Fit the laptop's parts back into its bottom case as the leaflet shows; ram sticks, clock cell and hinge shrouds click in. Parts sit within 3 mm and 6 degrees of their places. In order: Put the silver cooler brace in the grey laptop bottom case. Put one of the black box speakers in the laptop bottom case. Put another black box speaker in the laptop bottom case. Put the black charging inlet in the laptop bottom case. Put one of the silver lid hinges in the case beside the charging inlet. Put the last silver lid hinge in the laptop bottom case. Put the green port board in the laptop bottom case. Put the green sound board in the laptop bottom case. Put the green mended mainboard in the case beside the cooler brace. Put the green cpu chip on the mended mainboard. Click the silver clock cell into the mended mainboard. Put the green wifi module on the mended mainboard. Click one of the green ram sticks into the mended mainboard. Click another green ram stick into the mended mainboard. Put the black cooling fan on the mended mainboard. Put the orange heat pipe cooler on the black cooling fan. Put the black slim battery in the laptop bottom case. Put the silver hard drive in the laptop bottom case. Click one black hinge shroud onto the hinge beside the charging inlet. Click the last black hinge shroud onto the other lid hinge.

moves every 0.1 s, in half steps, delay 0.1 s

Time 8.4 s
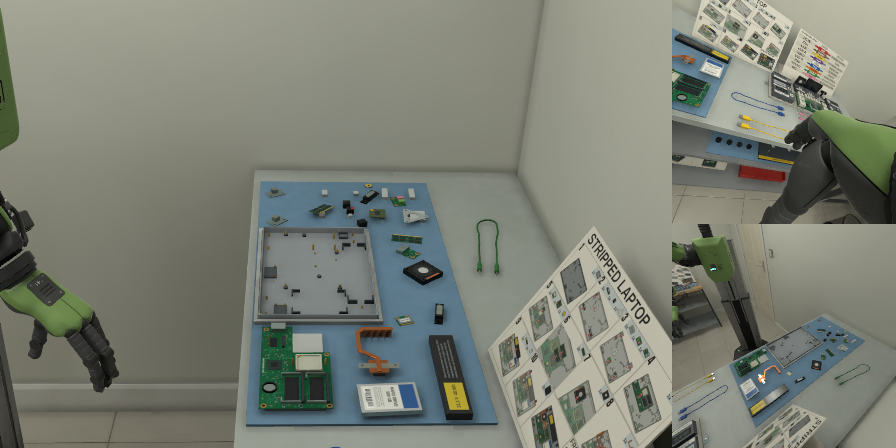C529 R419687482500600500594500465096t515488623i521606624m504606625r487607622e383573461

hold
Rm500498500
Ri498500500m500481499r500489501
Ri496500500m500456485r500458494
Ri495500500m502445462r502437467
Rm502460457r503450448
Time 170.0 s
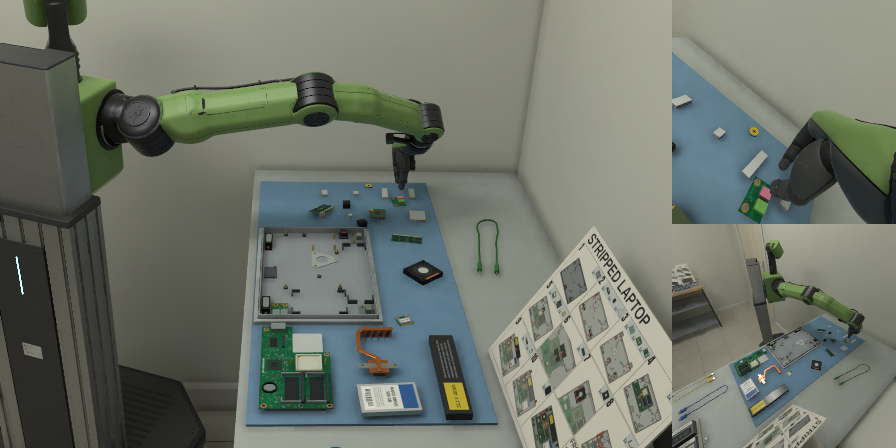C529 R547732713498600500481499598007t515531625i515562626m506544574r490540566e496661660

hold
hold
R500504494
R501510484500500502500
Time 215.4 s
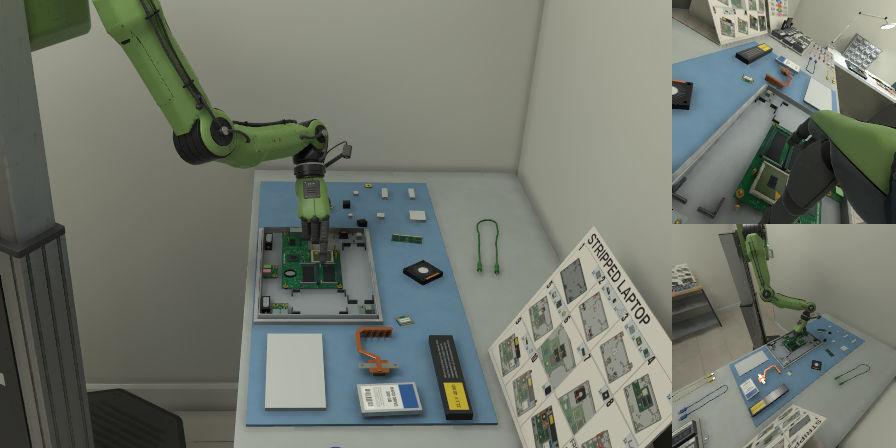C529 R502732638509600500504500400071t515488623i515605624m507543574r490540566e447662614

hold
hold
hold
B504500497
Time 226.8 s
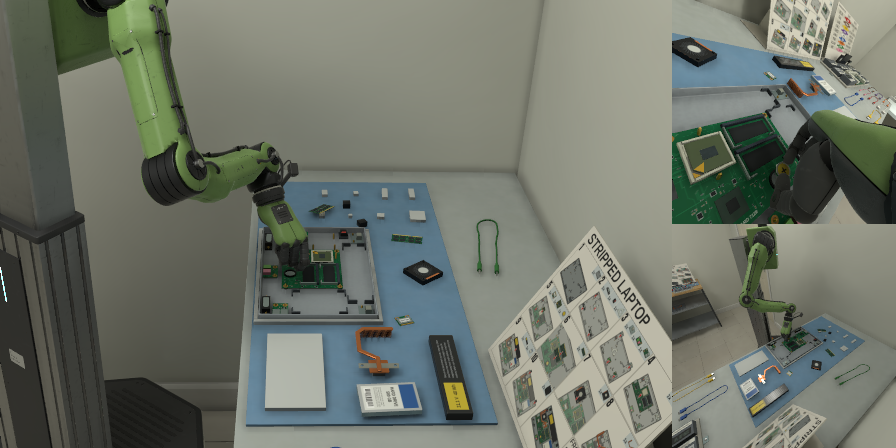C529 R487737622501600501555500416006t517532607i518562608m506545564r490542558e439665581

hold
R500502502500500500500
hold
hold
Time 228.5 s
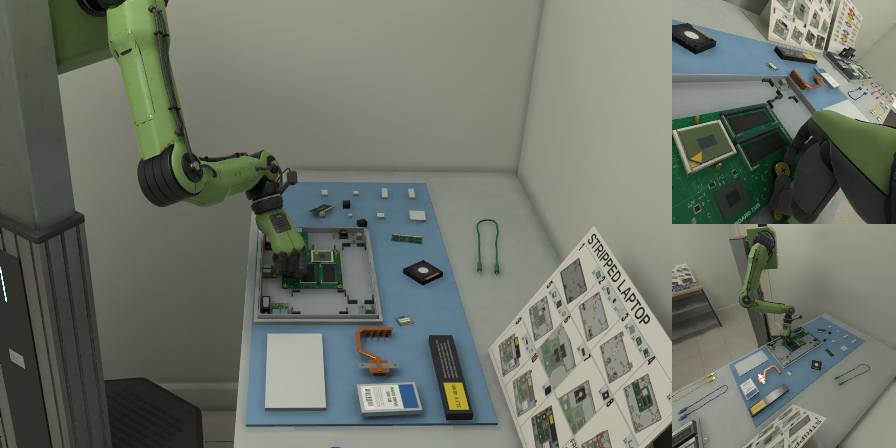C529 R486741622499600503555503416006t517532607i518562607m506545564r490542558e437666582

Rt500497500
hold
Ri499502500
Rt500499500m500499503r500499502
Rm500499506r500499505
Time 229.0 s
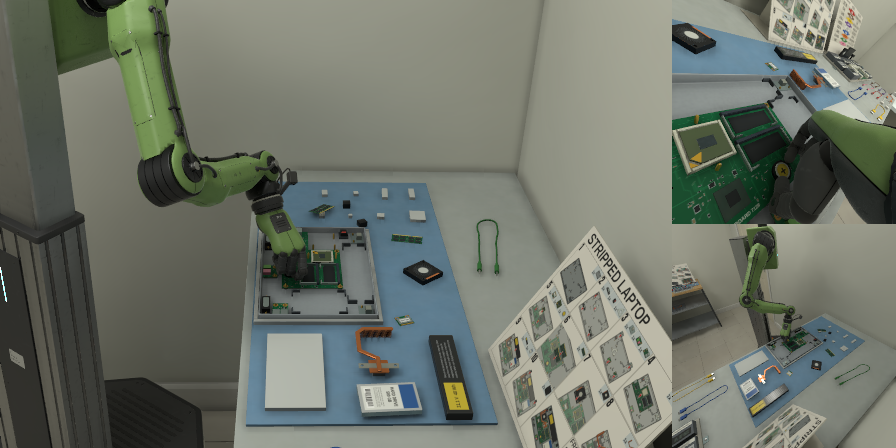C529 R486741622499600503555503416011t517529607i517565607m506545564r490542558e437666582

R500496500m500500506r500499506
R500492500498502500500m500500506r500499505
R500490500496502500500m500500504r500499504
Rm500500503
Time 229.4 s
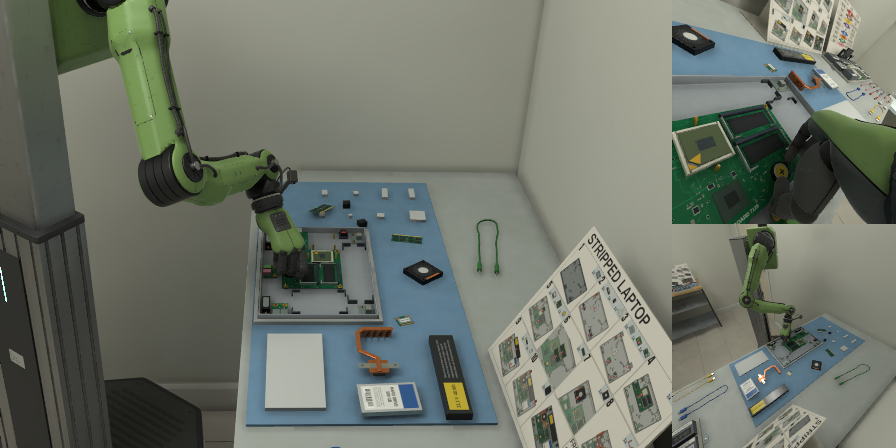C529 R486740622499600502554502416011t517528607i517566607m506544572r490540564e437666582

hold
hold
Rt500505499i500495500
hold
hold
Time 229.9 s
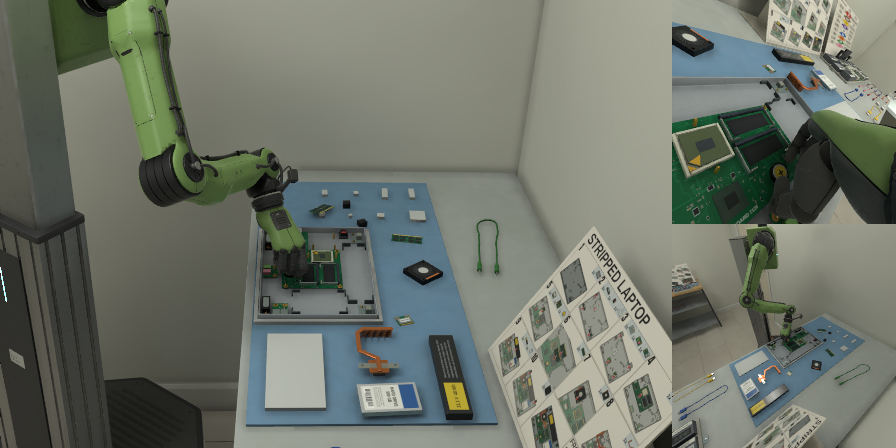C529 R486740622499600501554501416008t517530606i518564608m506544574r490540566e438666582

Rt500502500i500496500
hold
R500498500t500501500i500497500
Ri500499500
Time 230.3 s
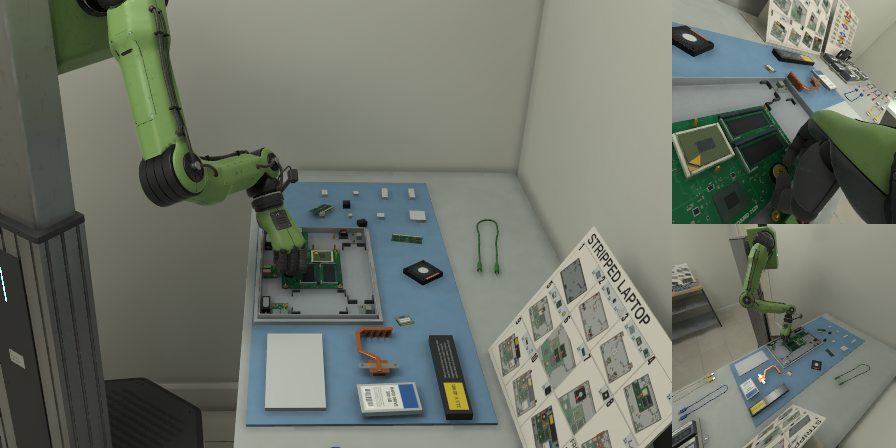C529 R486740622499600501554501416003t517534606i518559608m506544574r490540566e438666582

Rt501501499i501497499m500500499r500500499
Rt500501500i500499500m500500501r500501500
Rt500501500i500498499m500500501
R500504500t500501501i500501501r500500501
R500508500500500502500i500501500
R500512500
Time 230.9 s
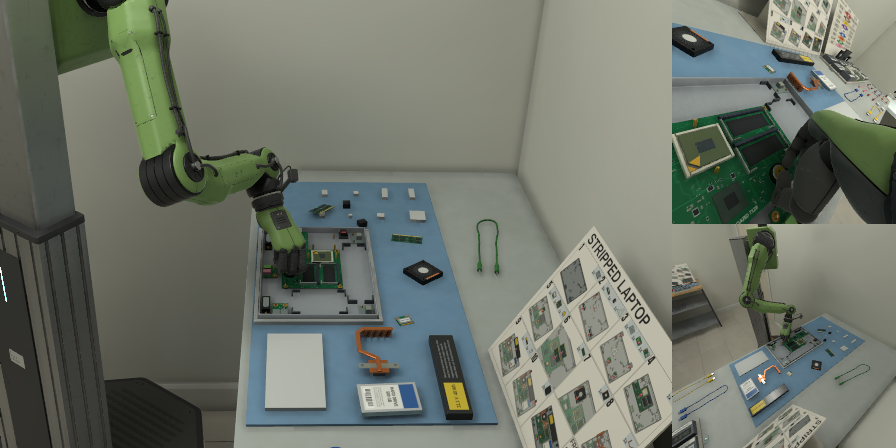C529 R486740622499600501554501416000t517535606i519557607m506543574r490541566e438666582

R500514500502500502500
R500516500
R500520498t500501500i500499501m500500499r500500499
R502518498t500502499i500497500m500500497r500500497
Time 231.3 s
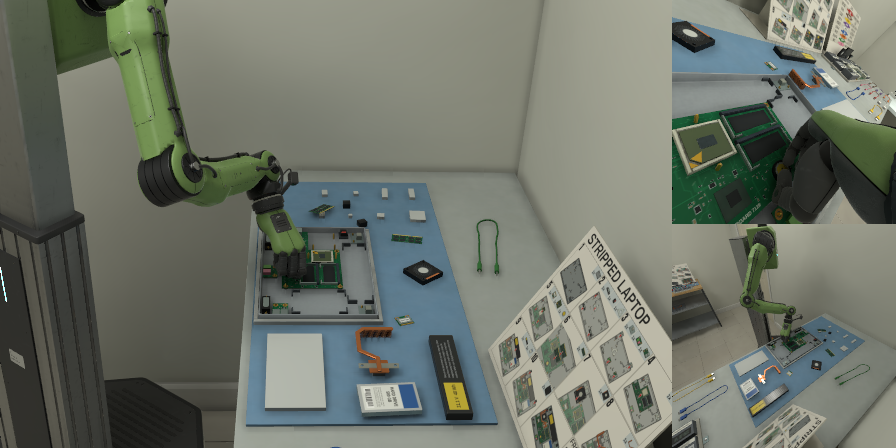C529 R486741622499600502554502416000t517537605i519559606m506544574r490540566e437667583

R502518498500500502500
Rm500500497r500500497
Rt501502501m500500497r500500497
hold
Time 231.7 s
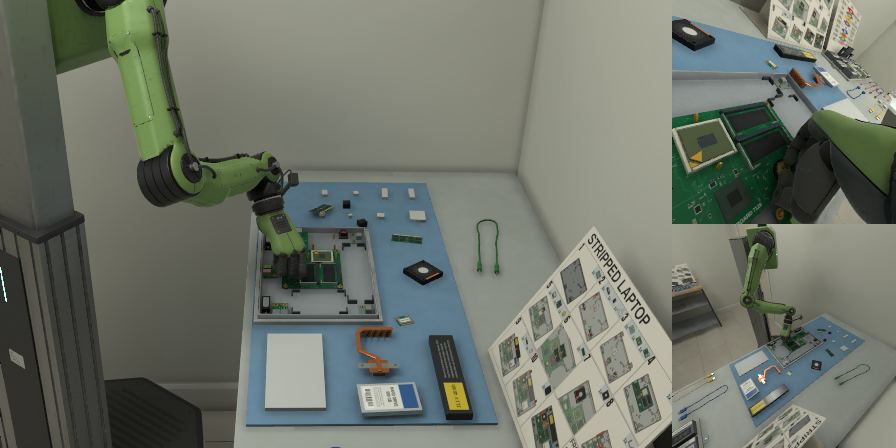C529 R486742622499600502554502416000t517537603i519559604m506544571r490540563e437667583

R502510498
R504498498498500500500t501499502i500499503m500500501r500500502
R502482498t500497502i499502503m500500502r500500504
R494466496496500498500i499504503r500500505
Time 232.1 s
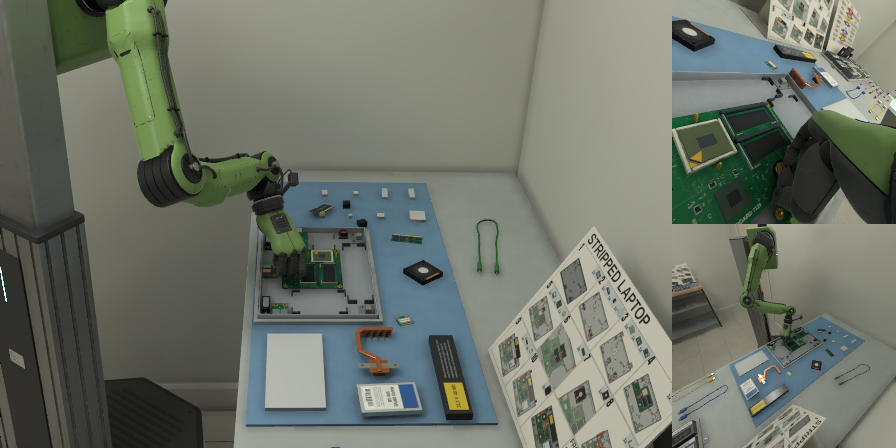C529 R486741622499600501554502416000t518537604i519557605m506544569r490540562e437667583

R488458493496500496500t500497501m500500502r500500503
R486460491496500496500t500498501m500500502
R490472496m500500502
R496488498m500500502
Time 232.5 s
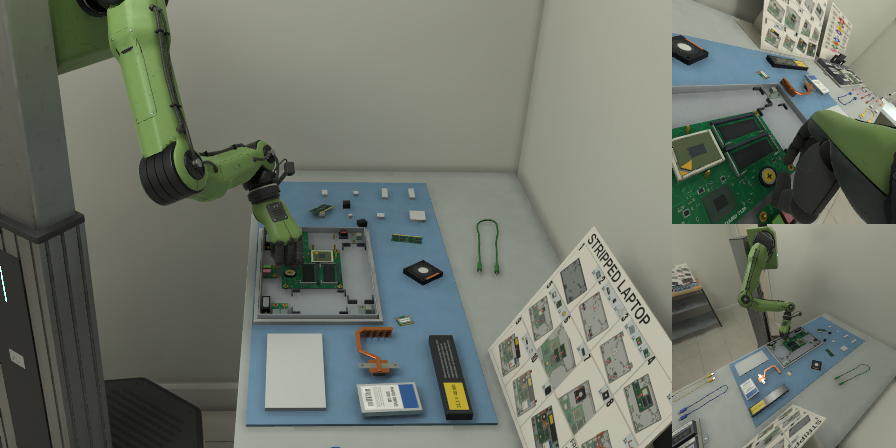C529 R484733620502600499554498416004t517533606i518561608m506544572r490540566e439663579

R500496500500500500500
hold
R500500500
Rt500499501i500501502
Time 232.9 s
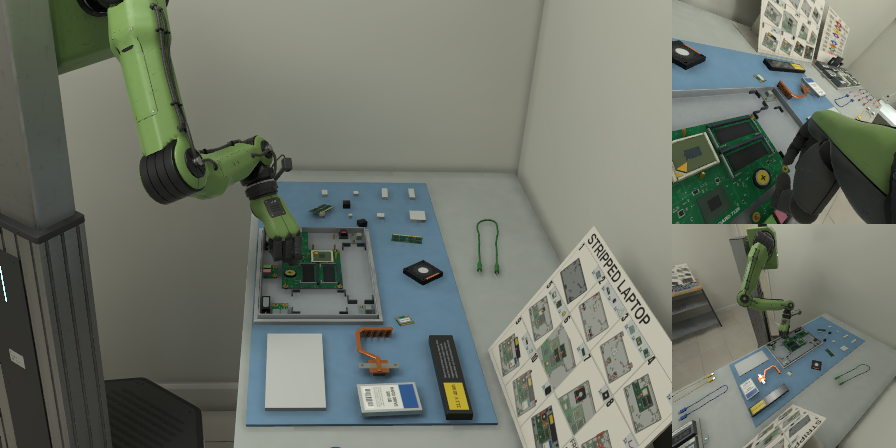C529 R484732620502600498554498416005t517533606i518561608m507543574r490540566e439663578

Rt501493508i498510511
Rt501480517i496526517
Rt500464516i497535513
Rt499466508i500529503
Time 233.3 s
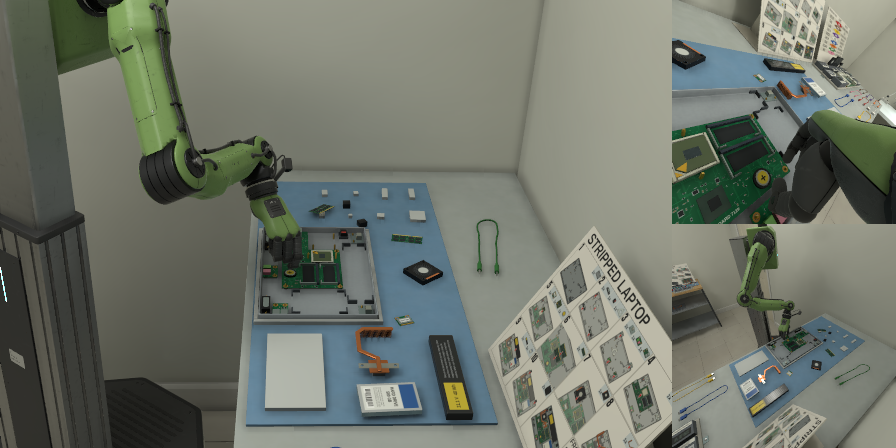C529 R484732620502600498554498416028t518519620i514581624m507544574r490540566e439663578

Rt498480501i501515499
Rt498490498i501508498
Rt498495499i500503500
Ri500502500
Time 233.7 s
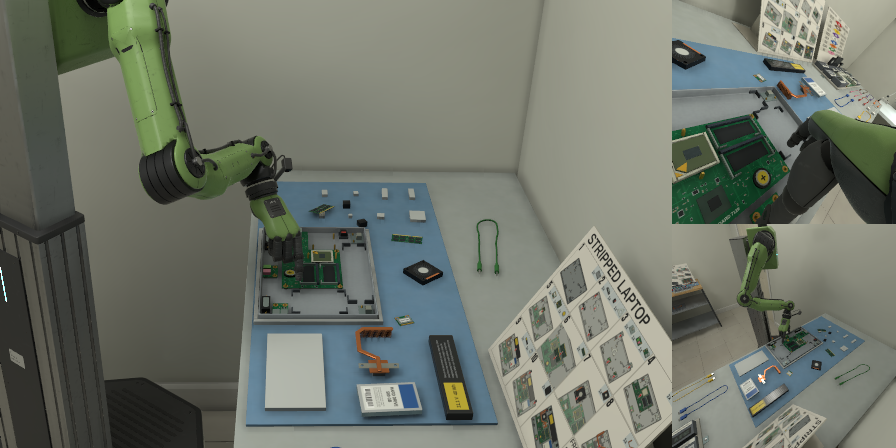C529 R484732620502600498554498416071t515489623i515605624m507544574r490540566e439663578

hold
hold
B499500505
B495500518
B491500537
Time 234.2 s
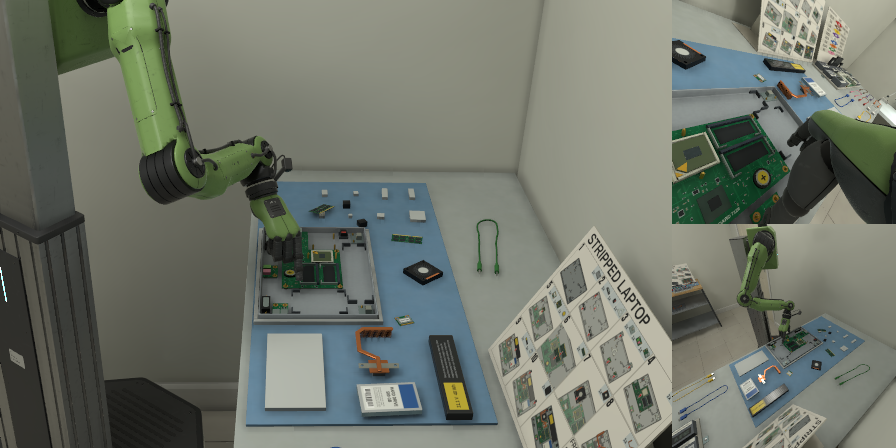C529 R484732620502600498554498416071t515488623i515604624m507544574r490540566e439663578

B487499553
R500498502 B485499563
B484499565
B485499559
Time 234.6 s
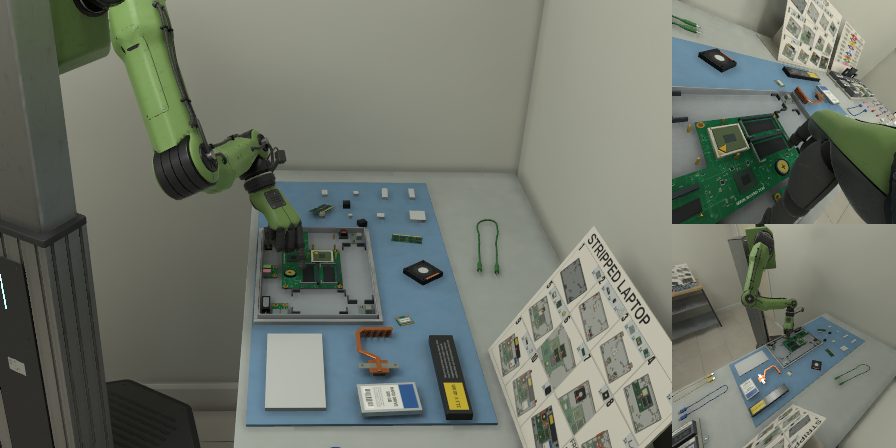C529 R483732634502600499567498425071t515488623i515604624m507544574r490540566e446663586

B488499547
B493500529
hold
R500502498
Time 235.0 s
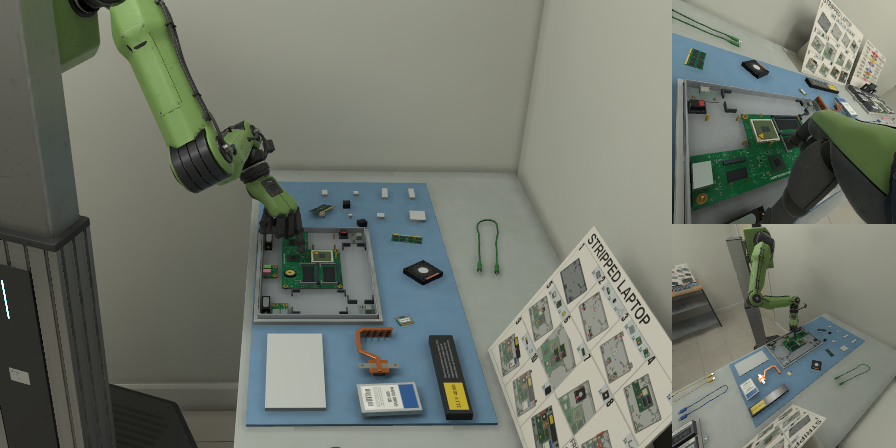C529 R481732644502600499575498434071t515488623i515604624m507544574r490540566e449663591

hold
hold
hold
hold
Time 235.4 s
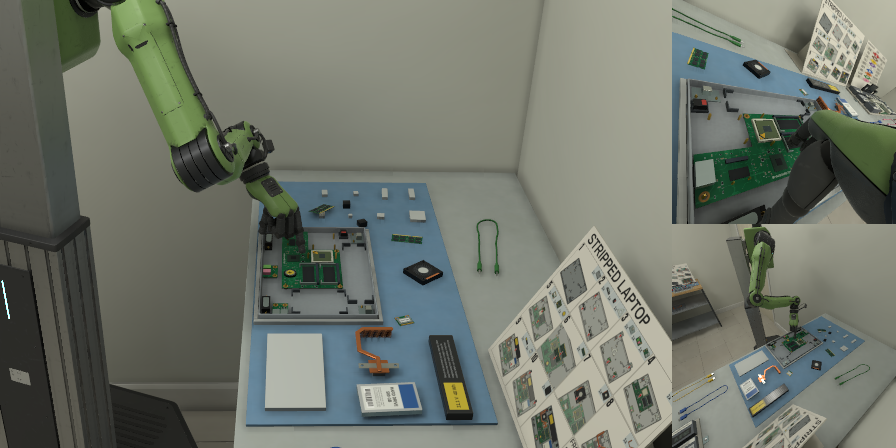C529 R481732643502600499575498434071t515488623i515604624m507544574r490540566e449663591

hold
hold
hold
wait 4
R524496495504498492500t500510501i500494501
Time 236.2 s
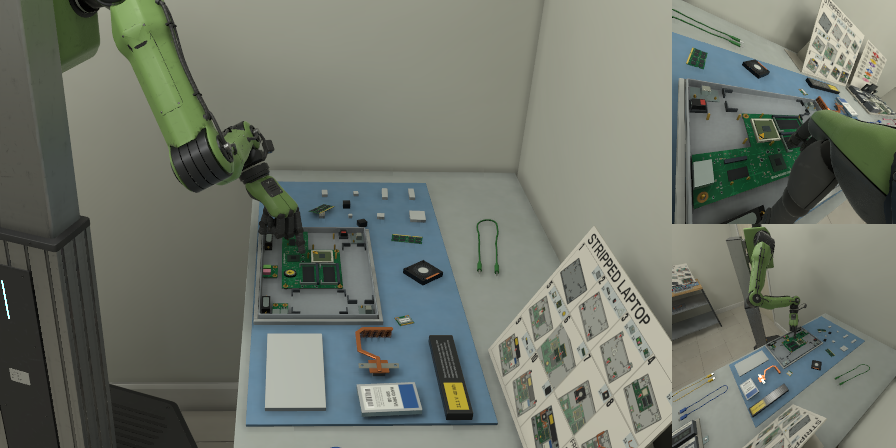C529 R481732643502600499575498434071t515488623i515604624m507544574r490540566e449663591

R555492487511494483500t500516501i500488501
R587488478515490477500t500515501i500489501
R609486473519488473500t500512500i500493499
R624486472519484475500t500513500i500492499
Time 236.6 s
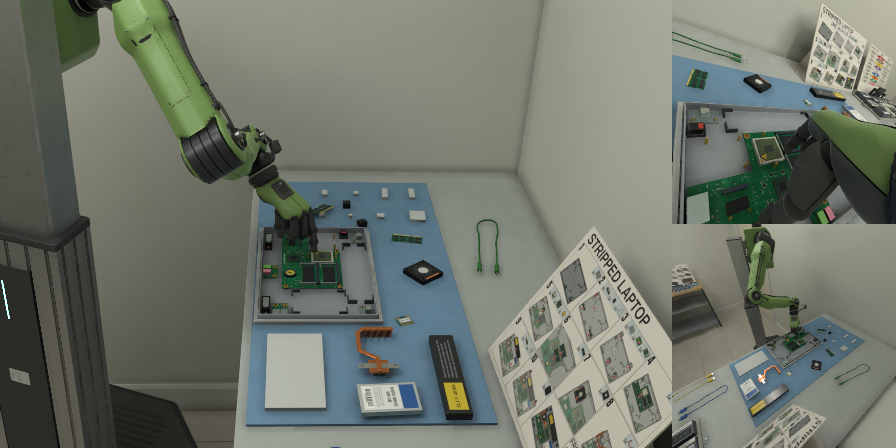C529 R492731641512599506577494436050t515503624i515592626m507544574r490540566e456655587

R628488468517480481500t500513500i500491500
R626488466513476489500t500511500i500489500
R622490462506474494500t500509500i500488500
R614494458502472500500t500508500i500488500
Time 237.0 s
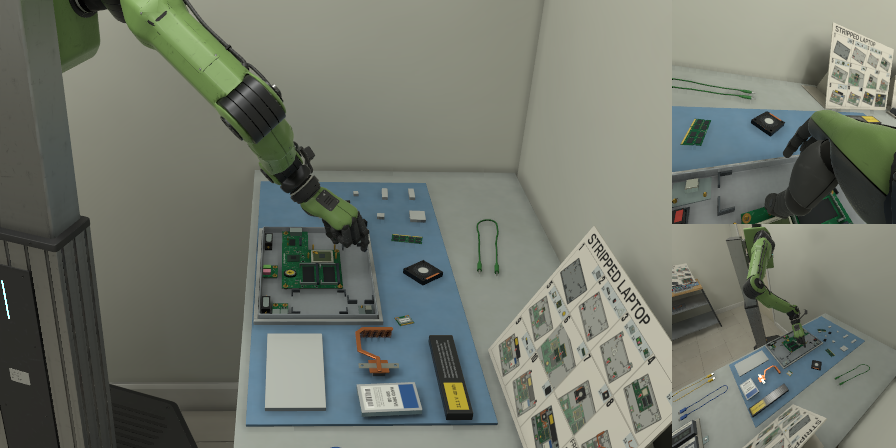C529 R519729635524595521584491447030t515517625i515581626m507544574r490540566e473635587

R600498455498472506500t500508500i500487500
R583502450494468510500t500506500i500492500
R567504441489466511500t500504499i500494499m500500499r500500499
R547506432485462513500t500502500i500496500m500500501r499500500
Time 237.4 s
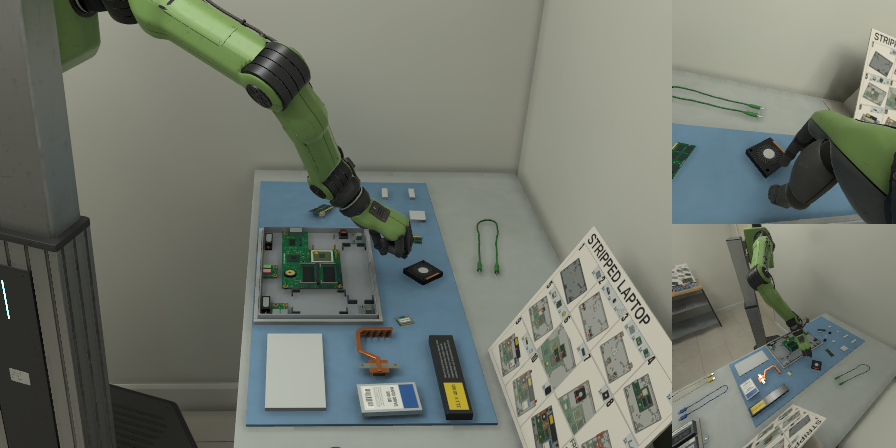C529 R542729624513596523595494469013t515527625i515566626m507544574r490540566e481624592

R532508423485458513500t500501499i500497499m499500500r500500499
R514508415483454513500t500505499i501493499m500500498r500500498
R498506408481450513500t500501500i500499500m499500500r501500500
R487504407482448509500t500503499i500496499m500500499r500500499
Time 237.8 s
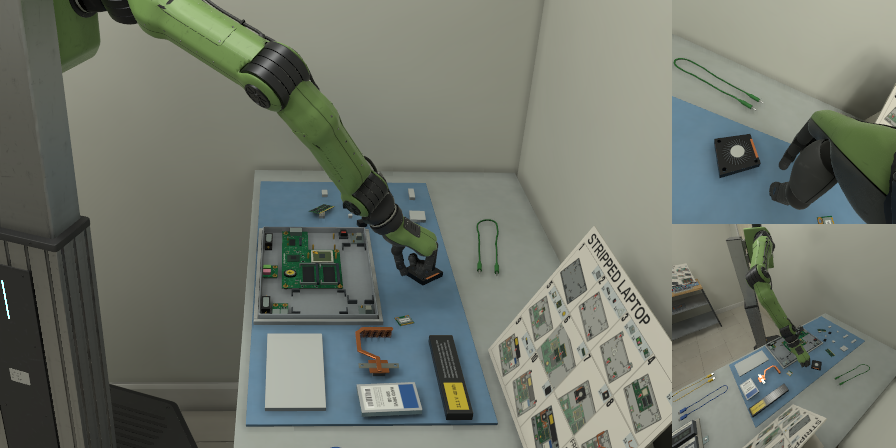C529 R547730607498599513600502501006t515531624i516560625m506544573r490540564e479626590

R478504413484450507500t499500501i499503501m500500502r500500502
R477502433488462503500t500500501r500500501
R482500453492474502500m500500501
R489498475496486502500i500501500
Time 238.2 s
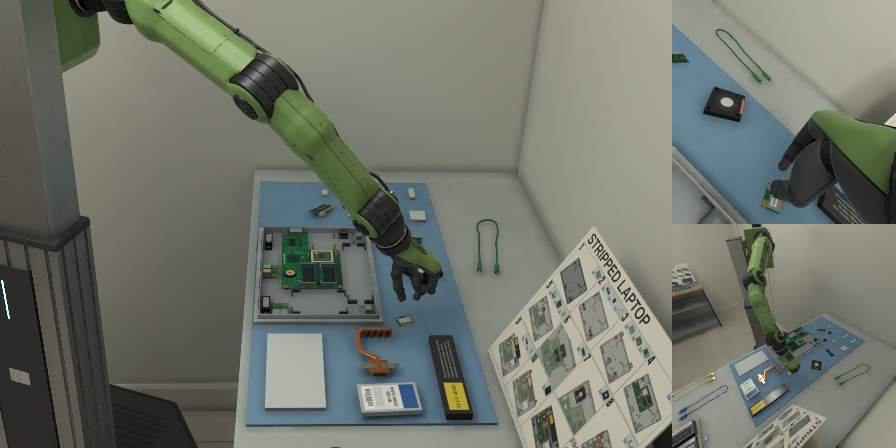C529 R544731591491600502595508530007t515531624i515562626m506543574r490540566e476629587

R494498490498494502500
R498500498500498500500
hold
hold
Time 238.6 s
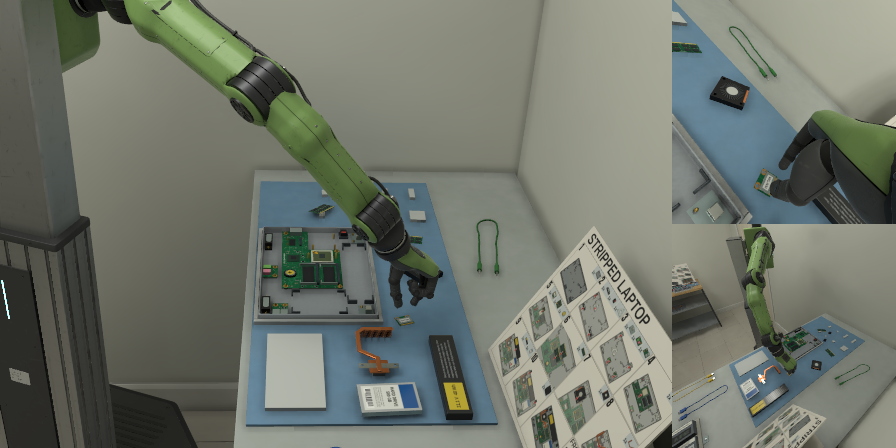C529 R542731587491600499593509536007t515531625i515563626m506543574r490540566e475630587

hold
R500510504502500496500
R498522508502500492500
R496532506500500490500
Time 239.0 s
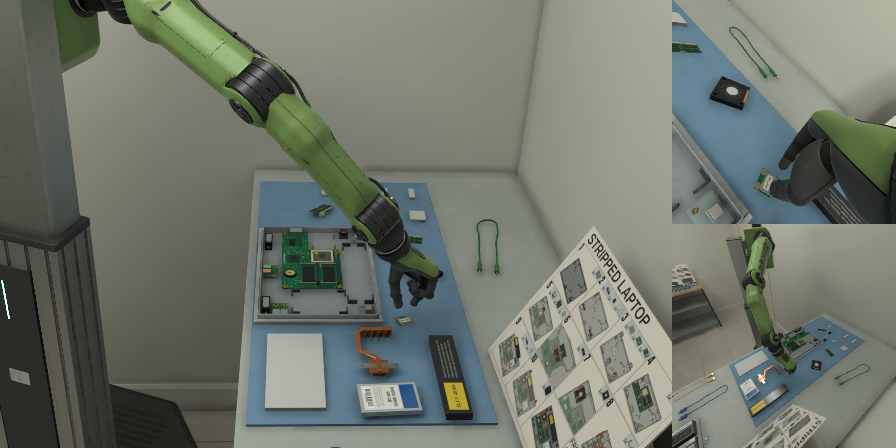C529 R543731588492600500593508536007t515531625i515563626m506543574r490540566e474631587

R498534502498500490500
R498530500498502490500
R498522500
R500510500500500496500
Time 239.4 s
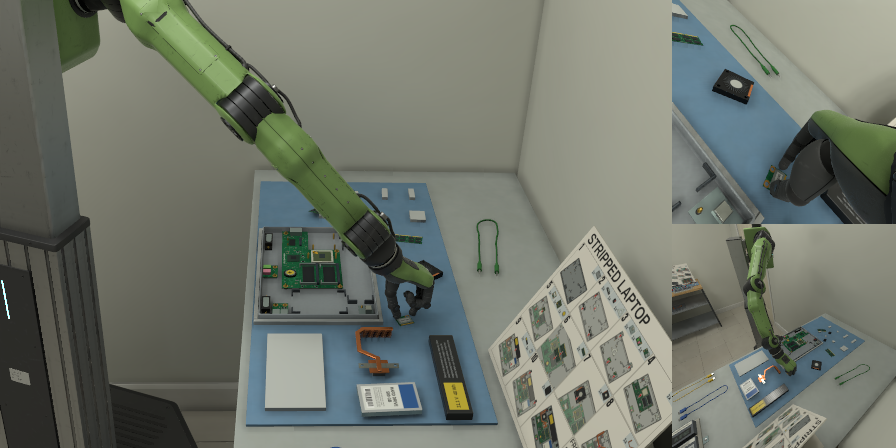C529 R542738588499600500593501536007t515531625i515563626m506543574r490540566e471639587

R500504500
R498502500500500500500
hold
hold
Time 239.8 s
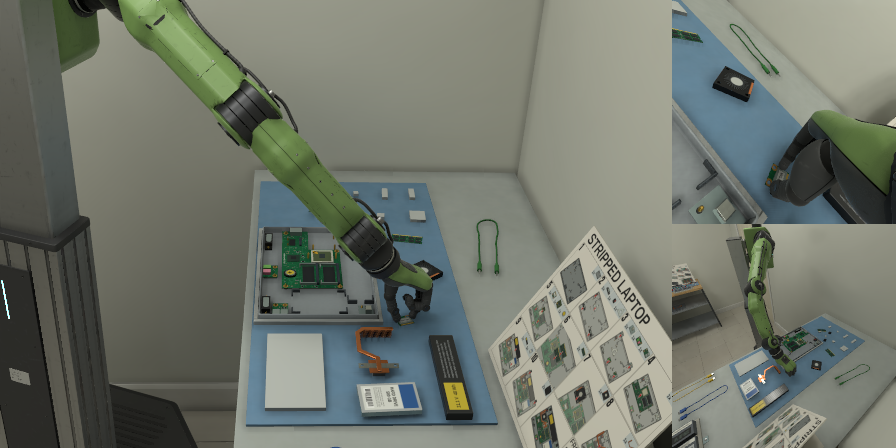C529 R542739588501600500593500536007t515531625i515563626m506543574r490540566e470640588

Rt499505500i500496500
Rt500506500i501495500
Ri501494500
R500504500t500507499i501493499
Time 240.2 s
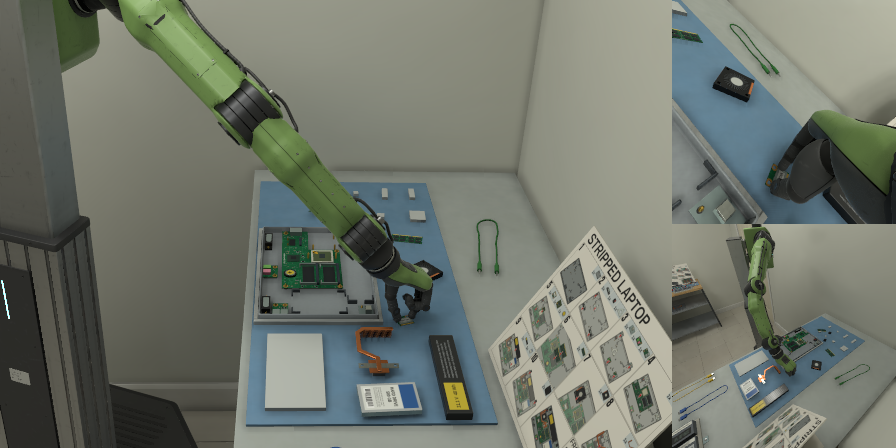C529 R542739588500600500593500536003t515534625i516560626m506543574r490540566e470640588

Rt500503499i501493499
Rt500505499i500496499
Rt501509497i501492497m500500498r500500498
Rt501510497i501491497m500500497r500500497
R498504500m500500497r500500497
R498500500500500502500m500500497r500500497
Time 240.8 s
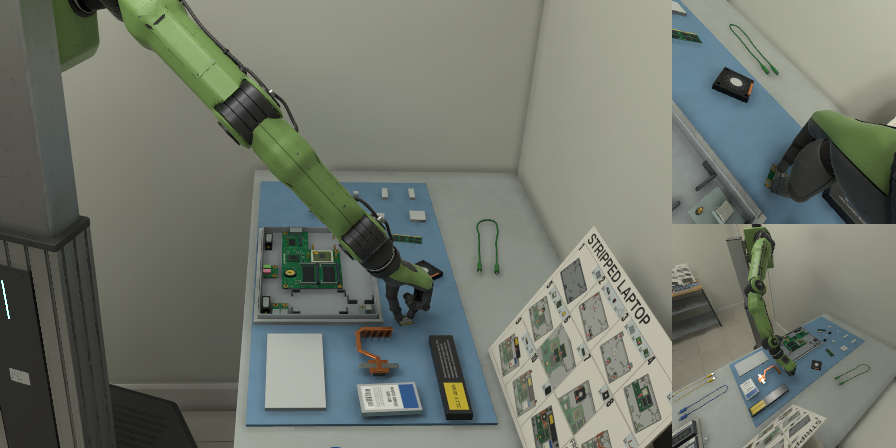C529 R542739588501600500593499536002t515534625i516558626m506544572r490540564e470640588

R500492500500500504500m500500497r500500497
R500482500502500506500
R500472500502498508500m500500497r500500497
R500466500502498510500
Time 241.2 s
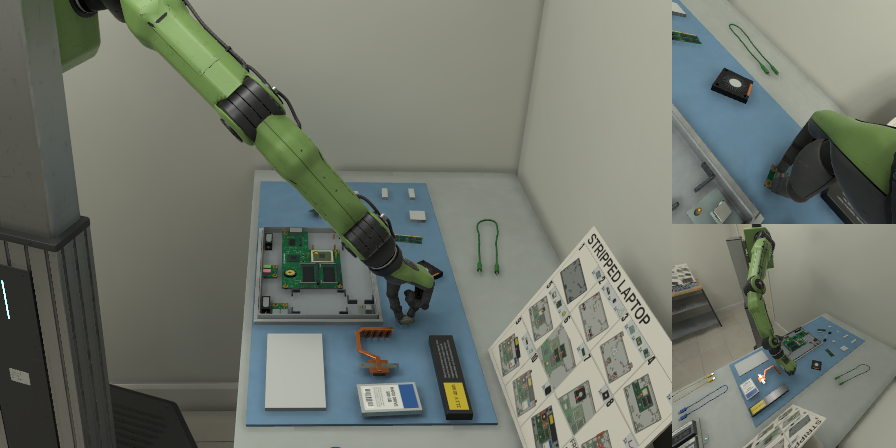C529 R542737588497600500593502536002t515534625i516558626m506544569r490540560e472636587

R500466500502498510500m500500497r500501498
R500478502502498508500
hold
Rm500501498r500501499
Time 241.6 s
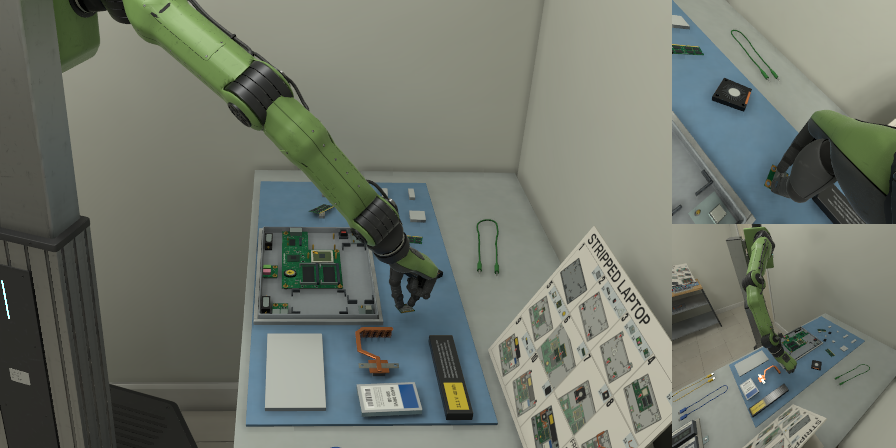C529 R542731588491600501593508537002t515534625i516558626m506544566r490541558e475631587

hold
B500500501
B496500506
B488500515
B479499528
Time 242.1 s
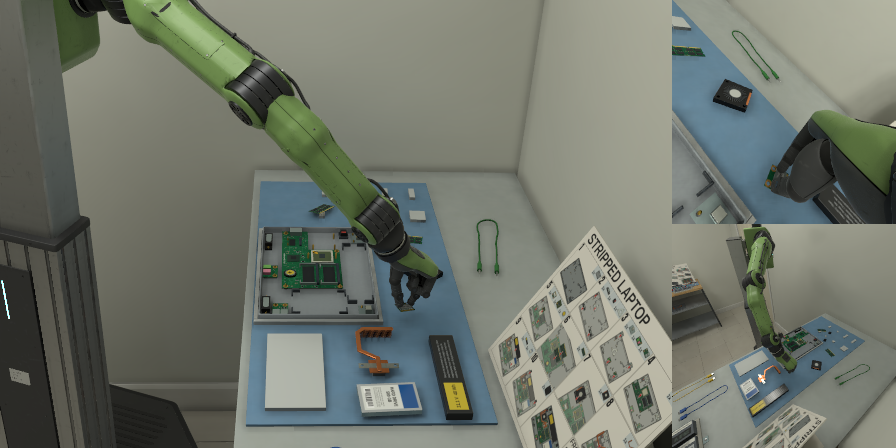C529 R542731589491600501592508538002t515534625i516558626m506545564r490542557e475631586

R498500498 B472499540
B464498550
R500500502 B458498559
B452497567
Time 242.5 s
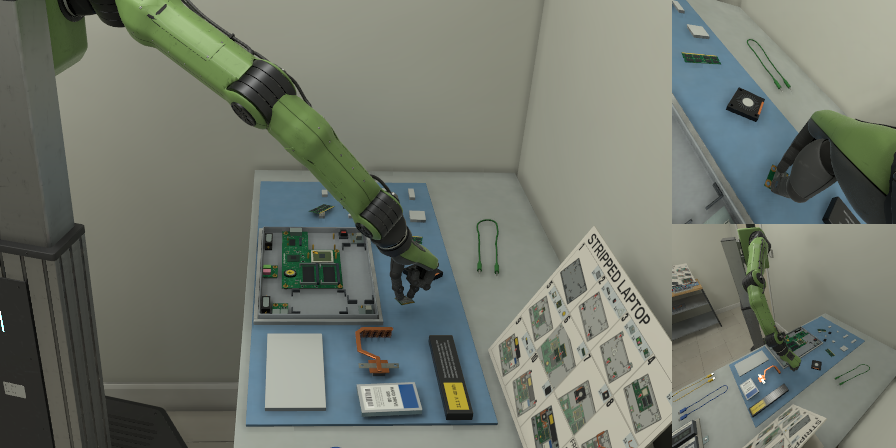C529 R543731598491600500587508549002t515534625i516558626m506545564r490542557e476631588

R500500500 B447496573
B442495578
R500500500 B440495580
B439495580
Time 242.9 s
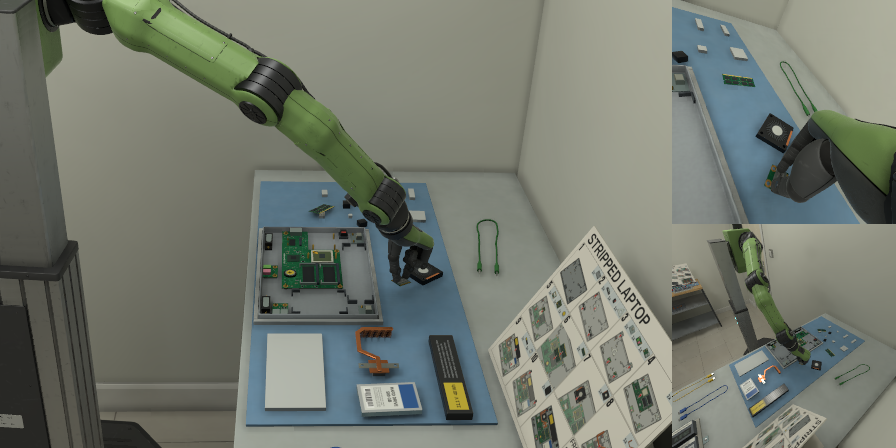C529 R541731615491600498575508566002t515534625i516558626m506545564r490542557e478631590

B439495581
B441495579
B443495575
B447496569
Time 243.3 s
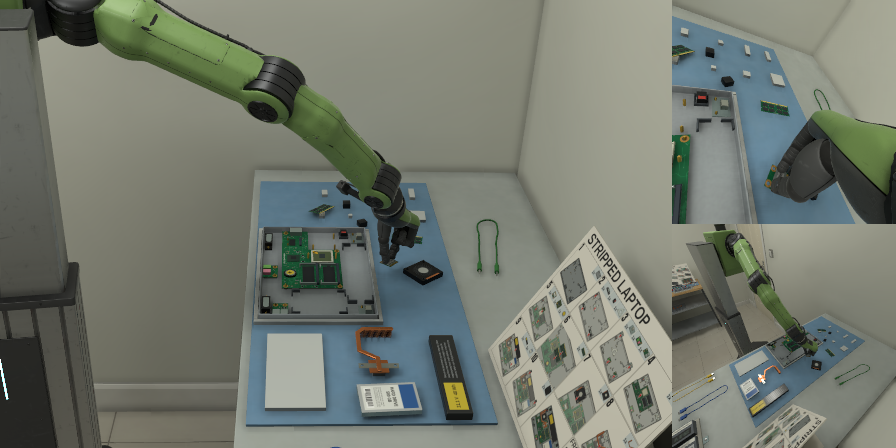C529 R536731630492600496559508580002t515534625i516558626m506545564r490542557e480631593

B451496563
R502500500 B457497556
B463498546
R500500500 B471498536
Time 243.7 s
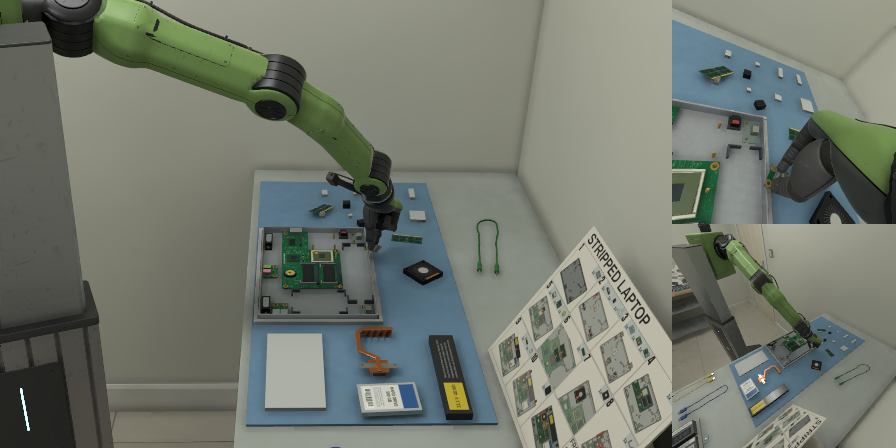C529 R528731644493600495541508591002t515534625i516558626m506545564r490542557e481631595

R500500500 B479499527
R500500500 B488499516
R500500498
R500500500
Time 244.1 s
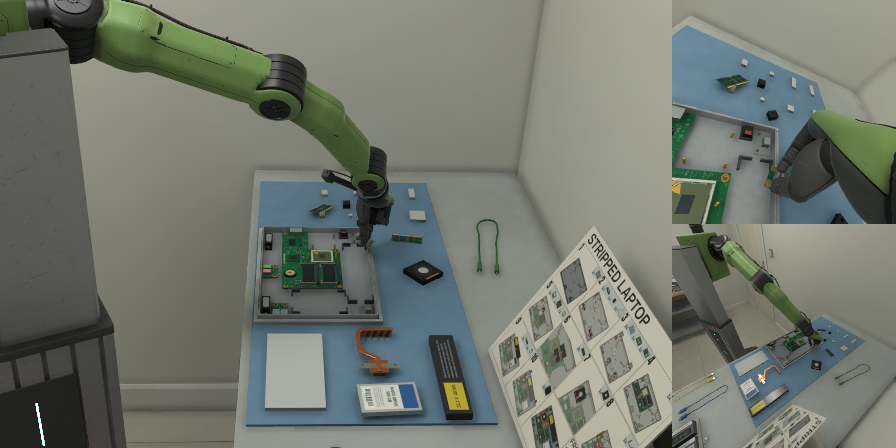C529 R525731647493600494535508593002t515534625i516558626m506545564r490542557e481631596

hold
hold
hold
hold
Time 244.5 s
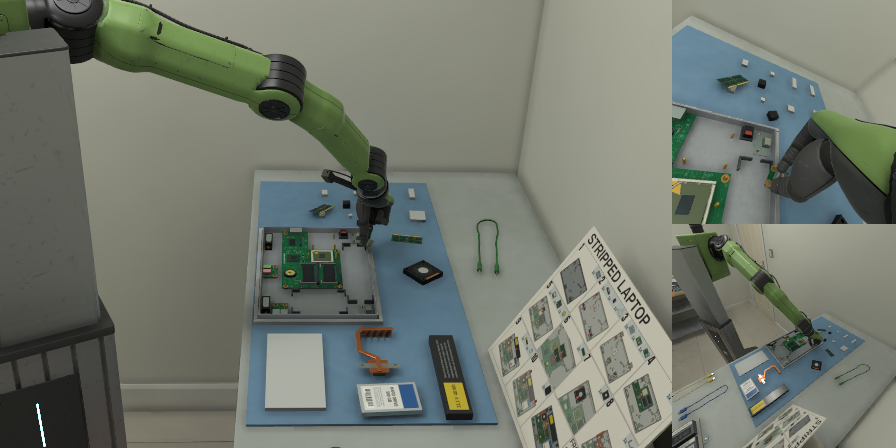C529 R525731647493600494534508594002t515534625i516558626m506545564r490542557e481631596

B500500500
R500492500e500494500
R500478500e500478500
R500462500e500462502
